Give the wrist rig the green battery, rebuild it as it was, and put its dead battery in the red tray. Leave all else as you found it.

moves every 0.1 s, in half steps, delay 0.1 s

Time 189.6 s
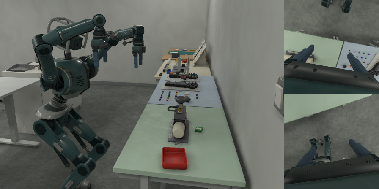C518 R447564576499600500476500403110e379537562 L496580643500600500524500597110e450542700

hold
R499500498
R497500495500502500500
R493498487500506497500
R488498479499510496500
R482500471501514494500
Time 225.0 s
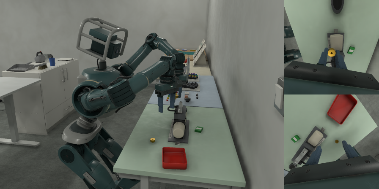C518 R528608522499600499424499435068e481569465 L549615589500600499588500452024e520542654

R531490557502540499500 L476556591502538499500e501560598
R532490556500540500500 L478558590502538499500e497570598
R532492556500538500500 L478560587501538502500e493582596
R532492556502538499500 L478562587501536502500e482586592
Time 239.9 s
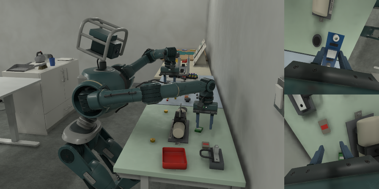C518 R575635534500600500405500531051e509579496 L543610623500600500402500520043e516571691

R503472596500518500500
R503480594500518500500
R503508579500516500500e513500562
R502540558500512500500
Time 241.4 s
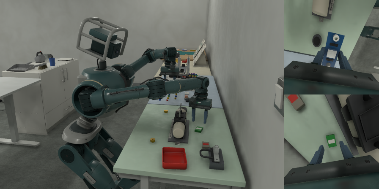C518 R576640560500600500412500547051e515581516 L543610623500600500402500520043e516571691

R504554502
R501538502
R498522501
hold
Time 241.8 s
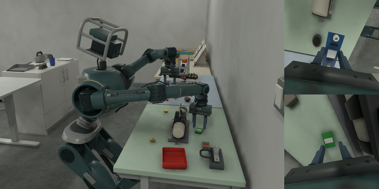C518 R577650560499600500412500547045e516586517 L543610623500600500402500520043e516571691

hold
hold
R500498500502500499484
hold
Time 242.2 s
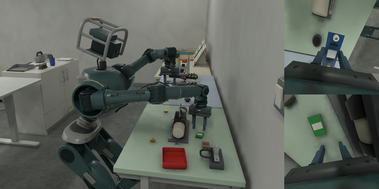C518 R577651560500600500412500547045e516587517 L543610623500600500402500520043e516571691

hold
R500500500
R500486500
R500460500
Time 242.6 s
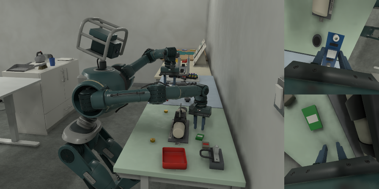C518 R577651560500600500412500547029e516586516 L543610623500600500402500520043e516571691

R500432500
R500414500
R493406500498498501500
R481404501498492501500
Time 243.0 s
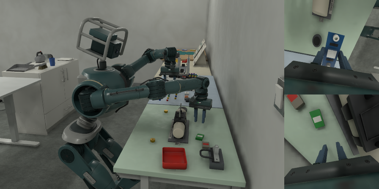C518 R577635560500600500412500547029e515578517 L543610623500600500402500520043e516571691

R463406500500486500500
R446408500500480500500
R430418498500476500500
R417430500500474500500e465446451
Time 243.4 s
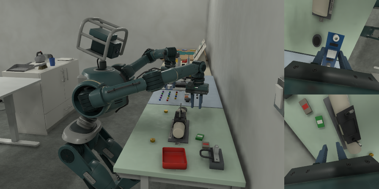C518 R567615560500600500407500536029e510566510 L543610623500600500402500520043e516571691

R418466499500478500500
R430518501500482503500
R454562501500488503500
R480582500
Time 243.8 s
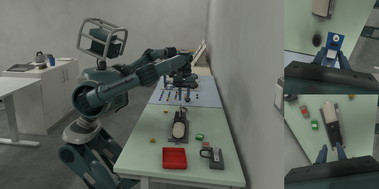C518 R553611560501600500403501522029e505562502 L543610623500600500402500520043e516571691

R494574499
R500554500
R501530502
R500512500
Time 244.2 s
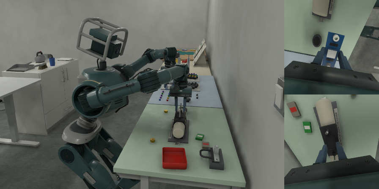C518 R550625560500600500402500520029e507568499 L543610623500600500402500520043e516571691

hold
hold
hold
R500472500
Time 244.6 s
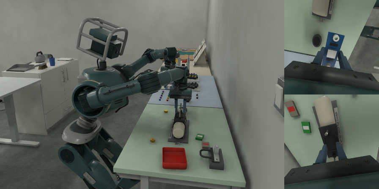C518 R550627560500600500402500520029e507569499 L543610623500600500402500520043e516571691

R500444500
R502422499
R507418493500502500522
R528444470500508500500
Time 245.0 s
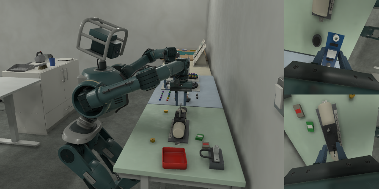C518 R551612559500600500402500521029e505563500 L543610623500600500402500520043e516571691

R553482447500514500500
R566520433500518500500
R564544432500518500500
R559564438500518500500e511532492
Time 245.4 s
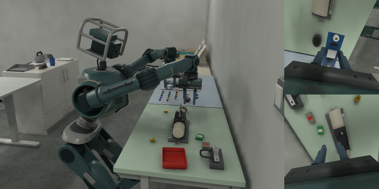C518 R561612549500600500405500531040e506565499 L543610623500600500402500520043e516571691

R553578447500518500500
R539590462500514500500
R524594475499510498500
R511580487
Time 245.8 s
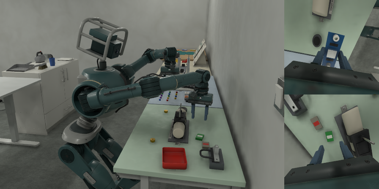C518 R571630539499600500409499541051e509573498 L543610623500600500402500520043e516571691

R504558495
R500530500
hold
hold
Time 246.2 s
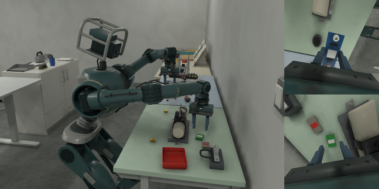C518 R572640538500600500409500543051e510579496 L543610623500600500402500520043e516571691

R500500500
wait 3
R503514500500500500494
R504530502
R504540502
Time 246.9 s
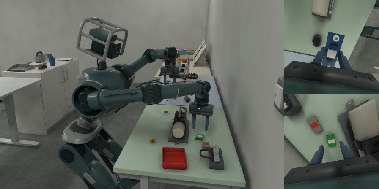C518 R572641538500600500410500543047e510580496 L543610623500600500402500520043e516571691

R503540500
R500534500
R498524501
R500512500
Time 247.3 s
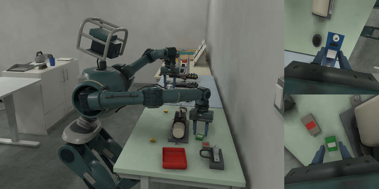C518 R573649538500600500410500543045e511584497 L543610623500600500402500520043e516571691

hold
hold
R500500500500500500484
hold
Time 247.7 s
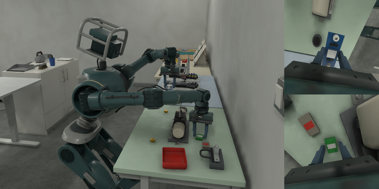C518 R573651538500600500410500543045e511585497 L543610623500600500402500520043e516571691

hold
hold
R500496500
R500476500
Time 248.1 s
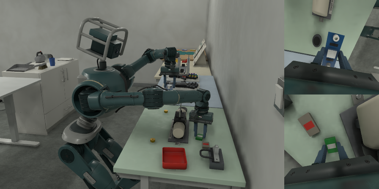C518 R573651538500600500410500543033e511585497 L543610623500600500402500520043e516571691

R500450500
R500426500
R498414501
R493412505500498500500
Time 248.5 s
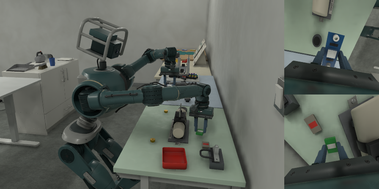C518 R573642538500600500409500543033e510581497 L543610623500600500402500520043e516571691

R485412513501496502500
R473414527500490500500
R460418541500486500500e484450509
R449428549498484501500
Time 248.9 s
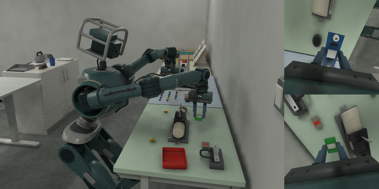C518 R570623541500600500408500539033e508572498 L543610623500600500402500520043e516571691

R442434556500482500500
R437448563501482502500
R437468563501482502500
R452518549500486500500
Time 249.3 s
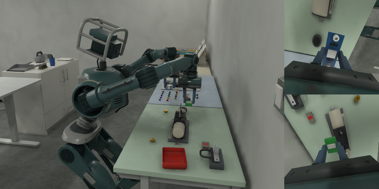C518 R557609553500600500404500527033e505563500 L543610623500600500402500520043e516571691

R470562531500492500500
R488582514
R498576504
R500556500
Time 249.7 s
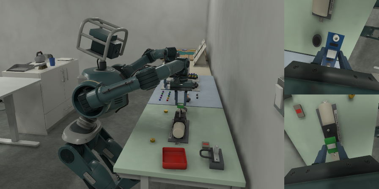C518 R550618560500600500402500520033e506565500 L543610623500600500402500520043e516571691

R500536500
R500516500
hold
hold
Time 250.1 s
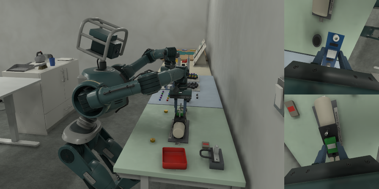C518 R550627560500600500402500520033e507569498 L543610623500600500402500520043e516571691

hold
R500500500
R501504502
R501510502
R500516500e500500500
hold
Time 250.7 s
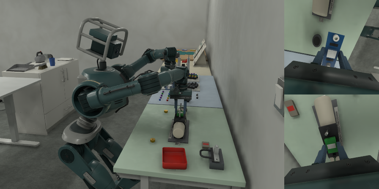C518 R550628560500600500402500521033e508570499 L543610623500600500402500520043e516571691

hold
hold
R500502500500500500512
hold
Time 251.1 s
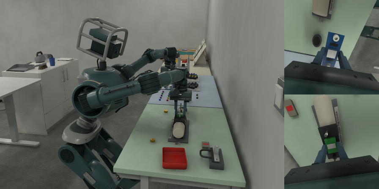C518 R550629560500600500402500521036e508569499 L543610623500600500402500520043e516571691

hold
hold
R500484500
R500456500
